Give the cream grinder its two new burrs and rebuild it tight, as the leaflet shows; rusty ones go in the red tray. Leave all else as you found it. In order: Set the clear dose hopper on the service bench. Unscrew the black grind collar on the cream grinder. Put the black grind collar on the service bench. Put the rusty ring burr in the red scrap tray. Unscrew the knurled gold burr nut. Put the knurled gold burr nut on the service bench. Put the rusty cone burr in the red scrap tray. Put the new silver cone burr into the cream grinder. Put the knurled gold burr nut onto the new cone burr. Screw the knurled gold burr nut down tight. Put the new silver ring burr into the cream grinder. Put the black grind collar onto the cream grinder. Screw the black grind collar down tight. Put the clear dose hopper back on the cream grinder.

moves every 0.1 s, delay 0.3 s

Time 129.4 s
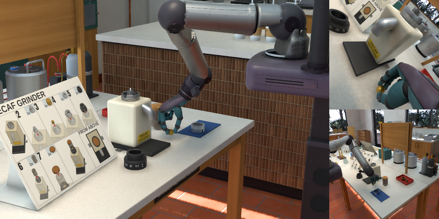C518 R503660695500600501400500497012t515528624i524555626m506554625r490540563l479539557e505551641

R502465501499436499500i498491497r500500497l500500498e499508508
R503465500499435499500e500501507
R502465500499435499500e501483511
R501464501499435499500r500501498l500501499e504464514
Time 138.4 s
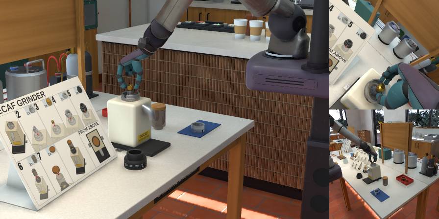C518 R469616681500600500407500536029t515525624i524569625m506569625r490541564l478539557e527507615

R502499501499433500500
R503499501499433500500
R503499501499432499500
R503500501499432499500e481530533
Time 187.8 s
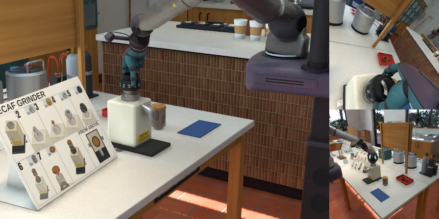C518 R469612681501600500471500596067t515506624i524588625m506588625r490542556l478542551e532519596

R501500501
hold
R501502500
R501503500
R501506500
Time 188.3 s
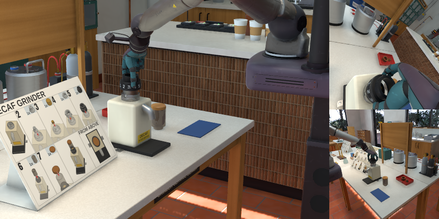C518 R469612681500600500471500596067t515506624i524588625m506588625r490542556l478542551e531519596

R501508501
R501510501
R501510500
R501509500
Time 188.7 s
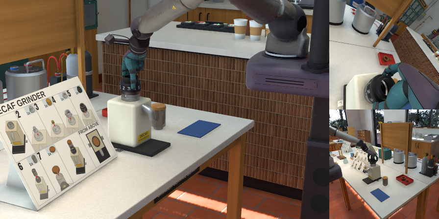C518 R469614681500600500471500596067t515506624i524588625m506588625r490542556l478542551e531520596

R502507500
hold
hold
hold
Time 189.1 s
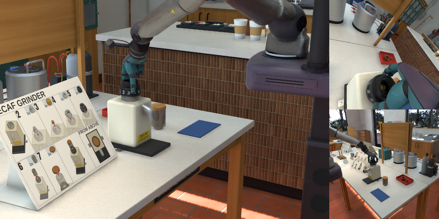C518 R469618681500600500471500596067t515506624i524588625m506588625r490542556l478542551e530522596

R501500501500508500500
R501500501500519500500
R501501501501536500500
R501500501501551501500
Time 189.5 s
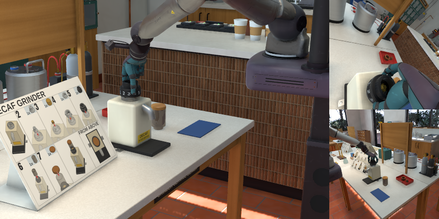C518 R469618681500600500471500596067t515506624i524588625m506588625r490542556l478542551e529522597

R501500501501562500500
R502500501501566500500
R502501501501567500500
R502501501500567500500
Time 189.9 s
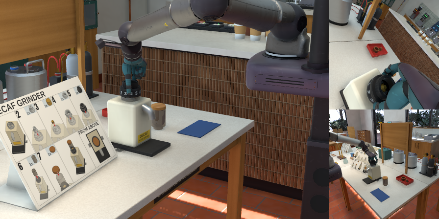C518 R469618681500600499514501599067t515505624i524587625m506588625r490542556l478542551e527535593

R502501501500567500500
R502501501499568500500
R502501501499568500500i498489500r500501500
R502501501499567500500e482490566
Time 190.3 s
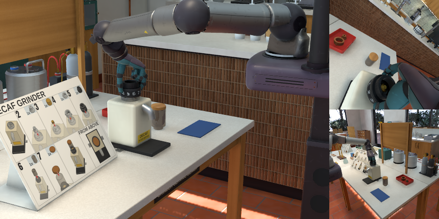C518 R469618681499600500580500560067t514506624i524587625m506588625r490542556l478542551e517546605

R502501501499567500500e489474566
R502500501499567500500e495468560
R501500501499568501500e500466552
R501500500499568501500t504523498m501489499
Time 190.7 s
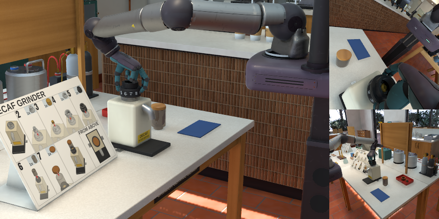C518 R469618681500600501599500485067t514505624i523587625m506587625r490543556l478542551e508547626

R501500500499568501500
R501500500499568501500
R502500501499568501500
R502500501500568501500
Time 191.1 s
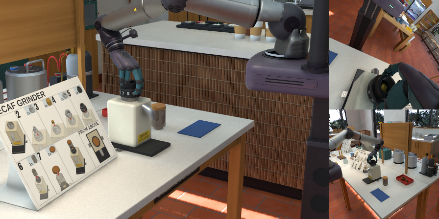C518 R469618681500600501559501419067t514505624i523587625m506588625r490543556l478542551e507536643

R502500501500567501500
R502500501500567501500
R502500501500568501500
R502500501501568501500
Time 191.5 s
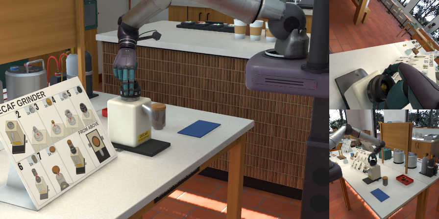C518 R468618681500600500483500401067t515505624i523588625m507588625r490543556l478542551e510526644

R502500501501568500500
R502500501501565500500
R503500501501554501500e518487461
R503501501501540501500t501517499i499491500m500491499
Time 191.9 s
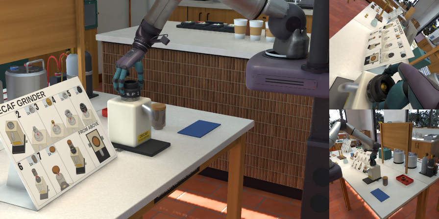C518 R468618681500600500418500442067t516505624i523587625m507587625r490543556l478542551e515516636

R503501501501524500500t500506500i500497500m500497500
Rt500499500i500501500m500501500
Rt500497500i500503500m500503500
Rt500495500i499505500m500505500
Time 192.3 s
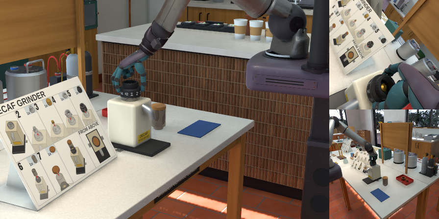C518 R468618681500600500400500498068t516505624i524588625m507588625r490543556l478542551e521511624

R502500500t500490500i499510500m500510500r500499502l500499501
Rt500493500i500508500m500508500r500498506l501498505
R501499500i500503500m500504500r500499504l500499504
Rt499500500l500499503
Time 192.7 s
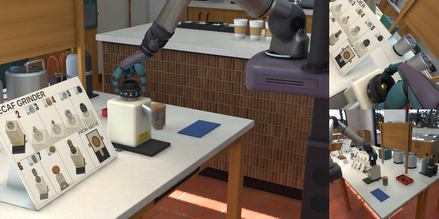C518 R469619681500600500400500505077t516501624i523593625m507592625r490543556l478542551e522510622

R501499501500496501500i500499500r500500502l500500502
R501499501500488500500
R501499501499473500500r500500502l501500502
R501500501499456500500r500500502e483512531
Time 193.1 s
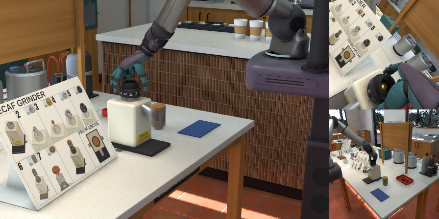C518 R469619681500600500400500504089t515495624i523598625m507599625r490541561l478540556e523510621

R502500501499443500500r500500502l500500502
R502500501499436500500r500500502l500500502
R502499501499433500500
R502499502499433500500r500499501e483529533
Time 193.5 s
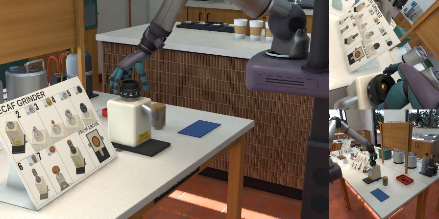C518 R468619681500600500405500470088t515495624i523598625m507599625r490541564l479539558e520511627

R502499501499433500500r500499501
R503499501499433499500
R502499501499433499500
R502499501499433499500
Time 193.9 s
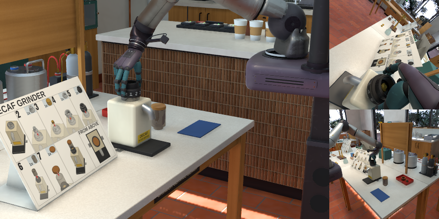C518 R468619681500600501453501412088t515495624i523598625m507599625r490541566l478539560e513519640

R501499501500433499500
R501499501500433499500
R501499500500433499500
R501499500500433499500
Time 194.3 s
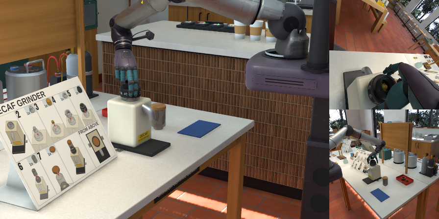C518 R469619681500600500531500405088t515495624i523598625m507599625r490540566l478539560e509529646

R501499500500434499500
R501499500500434499500
R501499500500433500500
R501499500500433500500e516505434
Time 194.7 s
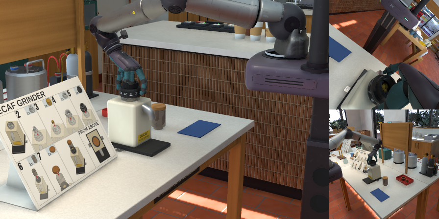C518 R469619681500600500590500456088t515495624i523598625m507599625r490540566l478539560e507536641

R501498500500433500500e522516424
R501498500501433499500e528521422
R501497500501433500500e533513429
R501497501501433501500
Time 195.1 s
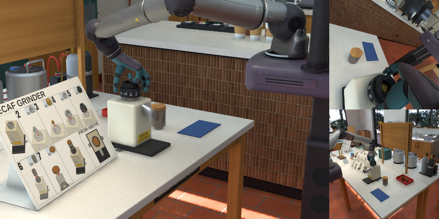C518 R469619681500600499595501532088t515495624i523598625m507599625r490540566l478539560e510537624

R501497501501433501500
R501498501501433501500
R502498500502440501500e523456490
R503498500502453501500e515462500
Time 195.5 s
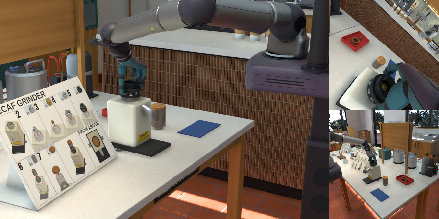C518 R469619681501600498544501590088t515495624i523598625m507599625r490540566l478539560e520540601

R503498500501470501500t500513500i500488500m500488500
R502499501501484501500
Rt500512500i500489500m500488500
Rt500504500i500499500m500499500
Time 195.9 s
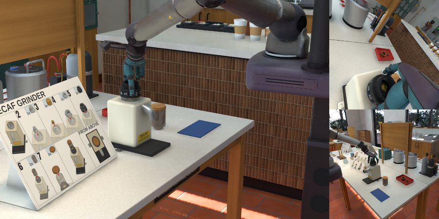C518 R469619681501600500478501598087t515496624i523597625m507598625r490540566l478539560e528527595

Rt500514500i500496500m500496499r500500497l501500498
Rt501523499i500492500m500492499
Ri499491500r500500497l501500497
Rt501524498i499488500m499488499r500500497
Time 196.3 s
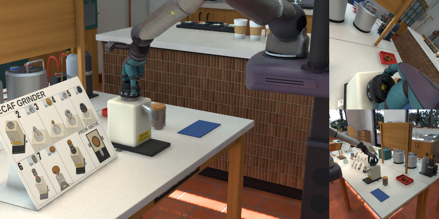C518 R469619681501600501469500595070t515504624i523588625m507589625r490540566l478539560e529523597

R501499501500501501500r500500497l501500498
R501499501500508501500r500500497l500500498
R501500501500518501500r500500497l500500498
R501500501500536500500
R501500501500552500500r500501497l500501498
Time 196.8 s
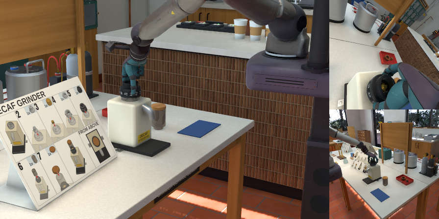C518 R469619681500600500470500595067t515506624i524588625m506588625r490540561l479540556e529522597

R501500501500562500500
R502500501500566500500
R502500501500567500500r500501499l500501498
R502500501500568500500
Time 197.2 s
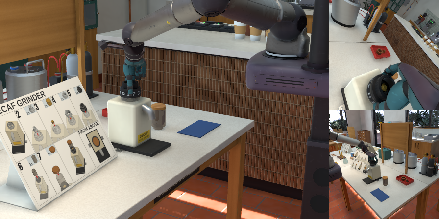C518 R469619681500600500504500600067t514505624i523587625m506588625r490540558l479540554e527535593

R502500501500568500500
R502500501499568500500t503524498m501489498r499502499
R502500501499567500500
R502500501499567500500e482491566
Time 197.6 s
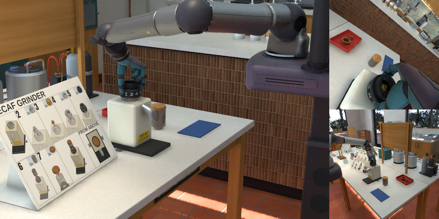C518 R468619681499600501573500568067t514506624i523587625m506588625r490541557l478541551e517546604

R502500501499567500500e489475566
R502500501499568501500e494468561
R502500501499568501500
R502500501499568501500
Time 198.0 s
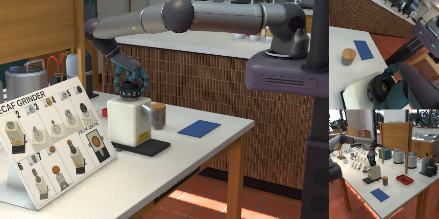C518 R469619681500600501600500496067t513506624i524587625m507588625r490543556l478541551e508547625

R502500501499568501500t505524498
R502500501499568501500
R502500501500568501500
R502500501500568501500
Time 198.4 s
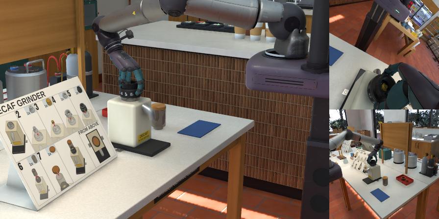C518 R469619681500600501567500426067t513506624i524588625m507588625r490543556l478541551e507538642

R502500501500568501500
R502499501500568501500
R502499500501567501500e515473469
R502499500501567500500
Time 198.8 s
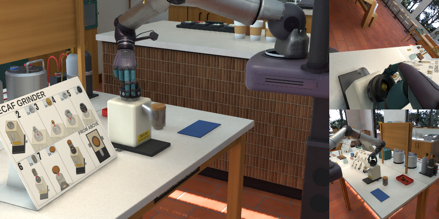C518 R468619681500600500494500400067t515506624i524588625m507588625r490543556l478541551e509529643

R503499500501567500500
R503499500500566501500e520482455
R503500500501554501500
R503500500501540501500t501518499i499491500m500492499
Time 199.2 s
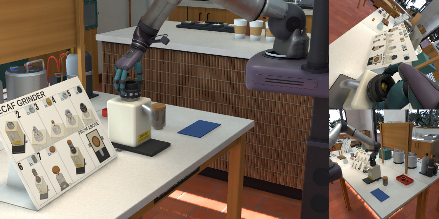C518 R468619681500600500425500434067t516506624i524588625m507588625r490543556l478541551e514519634

R502500501501523500500t501506500i500497500m500497500
R502500501500512500500t500499500i500501500m500501500
Rt501497500i500503500m500503500
Rt500495500i500505500m500505500
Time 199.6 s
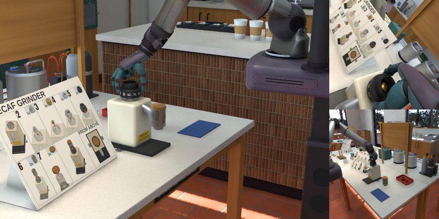C518 R468619681500600500400500493067t516506624i524588625m507588625r490543556l478541551e520514621

Rt500490500i500510500m500509500r500498504l500499504
Rt499492500i500507500m500507500r500499504l500499503
Rt499496500i500503500m500503500r500498507l501498506
Rl501500503
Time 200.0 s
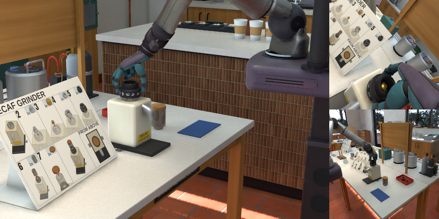C518 R469619681500600500400500504074t516502624i524592625m507592625r490543556l478541551e521513619

R501499500500496500500t500501500r500501503l500500503
R501499500500488500500r500500502l500500502
R501499500500473500500r500500502e490507518
R501500501500456500500
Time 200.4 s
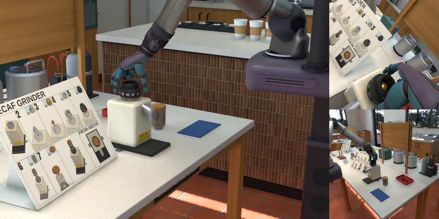C518 R469619681500600500400500504089t515495624i524599625m507598625r490540563l478540557e521513619

R501500501500443500500l501500501
R502499502499436500500r500499501e480520543
R503499501499433500500
R503499501499433499500
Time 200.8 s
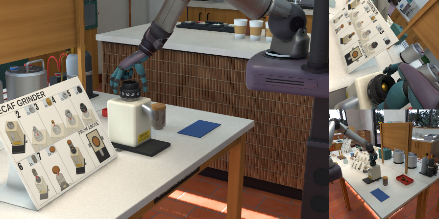C518 R468619680500600501403500477088t515496624i524599625m507598625r490541565l478540558e519515624

R503499501499433499500
R502499501499433499500e486532524
R502499501499433499500
R502500501499433499500
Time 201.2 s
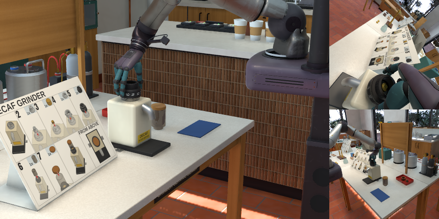C518 R468619681500600501446501416088t515496624i524599625m507598625r490540566l479540559e512522638

R502500501499433499500
R501500501500434499500e495519500
R501499501500434499500
R500499500500434500500
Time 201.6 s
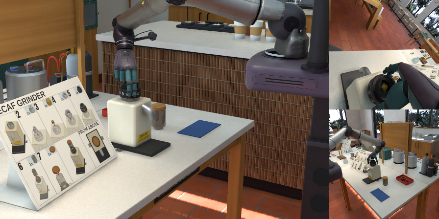C518 R469619681500600501522501403088t515496624i524599625m507598625r490540566l479540559e508532644

R501499500500433499500
R500499499500433499500e505507454
R501498500500433499500
R501499500500433499500e516503437
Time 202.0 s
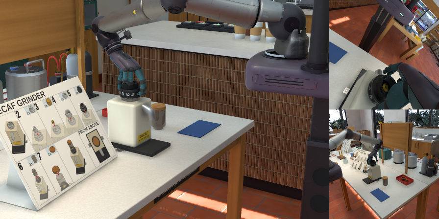C518 R469619681500600500585500447088t515496624i524599625m507598625r490540566l479540559e507537641

R502499500500433500500e522512427
R501499500501433500500e528513426
R501498500501433500500e533511430
R501497501501433501500
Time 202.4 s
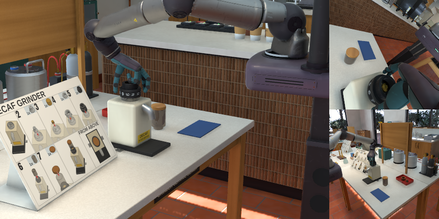C518 R469619681500600499597500523088t515496624i524599625m507598625r490540566l479540559e510538624

R502497501501433501500
R502497501501433501500
R502498500501441501500e523458489
R502499500502454501500e515465499
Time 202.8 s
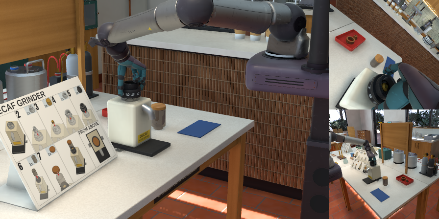C518 R468620681501600499552501586088t515496624i524599625m507598625r490540566l479540559e520540601

R502499500502471501500t500512500i500488500m500488500
R502499501501484501500
Rt500511500i500490500m500489500
Rt500499500i500501500m500499500
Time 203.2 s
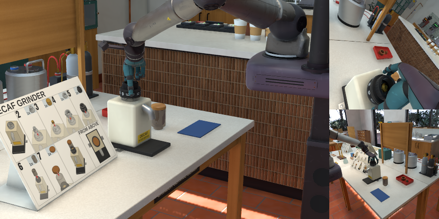C518 R468619681501600499483501599088t515496624i524599625m507598625r490540566l479540559e528527595

Rt500508500i499498500m500497500r500500499
Rt500518500i499494500m499493499r500500497l500500497
Rt500524499i499490500m499490499
Rm500489499r500500497
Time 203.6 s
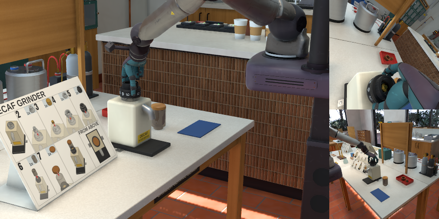C518 R469619681501600500469500595070t516503624i524588626m507588625r490540566l479540559e529523597

Rt500523498i499489500m500488499r500500497l501501498
Rl501501498
R502499501500502501500r500500497l501501498
R502499501500509501500t499523498r500501497l500500498
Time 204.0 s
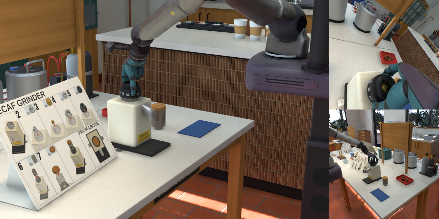C518 R469619681501600500469500595068t516505625i524588626m506588625r490540563l479540556e529523597

R502500501500518500500
R502500501500535500500r500501497l500500498
R502500501500551500500
R502500501500562500500
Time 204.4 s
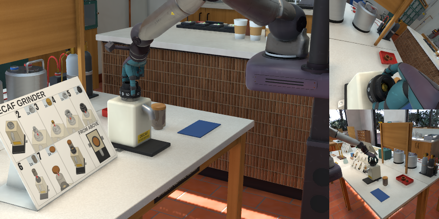C518 R469619681500600500472500596067t516505625i524587626m506588625r490540560l479541554e529524596

R502500501500566500500r500501499l500501499
R502500501500567500500
R502500501500568500500
R502500501500568500500t502523498r499502499
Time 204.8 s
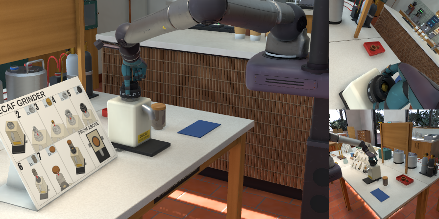C518 R468619681500600500523500597067t515505625i524587626m506588625r490541557l479541552e525540594

R502500500499568500500
R502500500499567500500
R502500500498567501500e482490565
R502500501499567501500e489474565
